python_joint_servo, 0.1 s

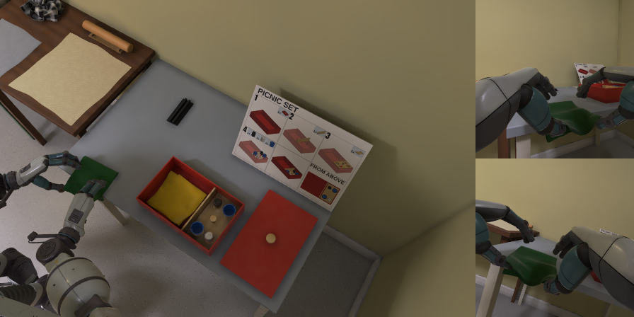R joints 32 60 -90 124 -63 -62 125, 416 -141 33, 58 31 -75, 79 0 61, 72, tips 21 12 153, 30 104 155, 6 104 154. L joints -12 21 -27 115 2 -2 38, 427 -31 38, 45 -68 -58, -80 0 -61, 72, tips 21 -12 153, 30 -103 154, 6 -104 155. Torso joints 553. Base. Camera 281 -810 1287, 38 23 -90, 54 -84 1
right.servo_j([0.564, 1.053, -1.576, 2.164, -1.103, -1.079, 2.185])
right.gripper.move(0.072)
right.move_thumb(0.021, 0.012, 0.153)
right.move_index(0.030, 0.104, 0.155)
right.move_middle(0.006, 0.104, 0.154)
left.servo_j([-0.207, 0.370, -0.480, 2.011, 0.027, -0.026, 0.670])
left.gripper.move(0.072)
left.move_thumb(0.021, -0.012, 0.153)
left.move_index(0.030, -0.103, 0.154)
left.move_middle(0.006, -0.104, 0.155)
torso.move(0.553)
base.move(0.000, 0.000, 0.000)

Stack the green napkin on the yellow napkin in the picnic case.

right.servo_j([0.544, 1.081, -1.585, 2.209, -1.120, -1.100, 2.176])
left.servo_j([-0.255, 0.387, -0.474, 2.070, -0.187, -0.045, 0.864])
left.move_index(0.030, -0.104, 0.154)
left.move_middle(0.005, -0.104, 0.154)
